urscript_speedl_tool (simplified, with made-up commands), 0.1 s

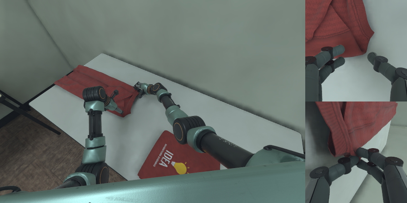R -111 660 586, -65 53 54, -47 -84 26, 0, tips 0 -4 141, 12 8 145, -12 7 144. L -212 627 387, 15 95 27, 81 3 -58, 39, tips 0 29 146, 12 -28 147, -12 -27 146. Base. Head -6 54. Camera 710, 0 81 58, 100 0 0

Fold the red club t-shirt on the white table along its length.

right: speedl(in_tool([0.000, 0.000, 0.000, 0.00, 0.00, 0.00]), a=5)
right: rq_move(255)
right: set_thumb([0.000, 0.000, 0.000])
right: set_index([0.000, 0.000, 0.000])
right: set_middle([0.000, 0.000, 0.000])
left: speedl(in_tool([-0.002, 0.009, 0.076, -0.05, 0.03, 0.60]), a=5)
left: rq_move(175)
left: set_thumb([0.000, 0.000, 0.000])
left: set_index([0.000, 0.000, 0.000])
left: set_middle([0.000, 0.000, 0.000])
set_base([0.000, 0.000, 0.00])
set_head([0.00, 0.00])
